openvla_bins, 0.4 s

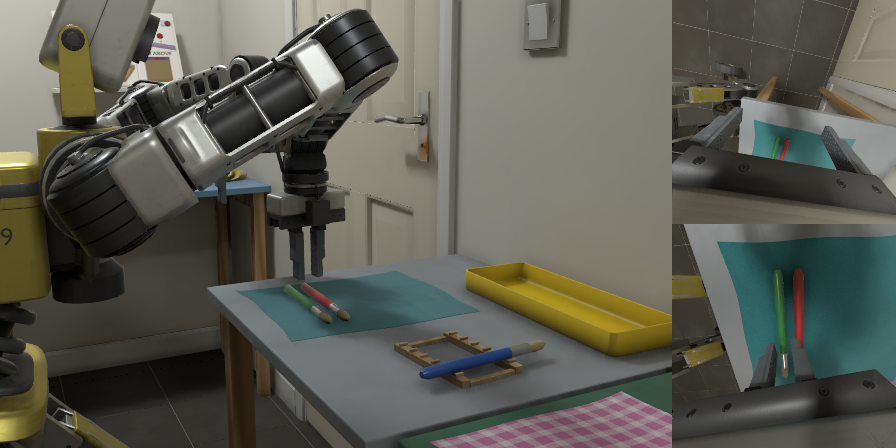R -43 70 1104, 2 98 20, 84 -12 53, 21. L -142 -53 1276, 2 98 20, 92 -10 38, 110. Base. Camera 347, -1 -98 -20

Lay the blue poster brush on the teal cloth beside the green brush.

158 131 91 127 70 116 49 128 128 128 128 128 128 255 128 128 128
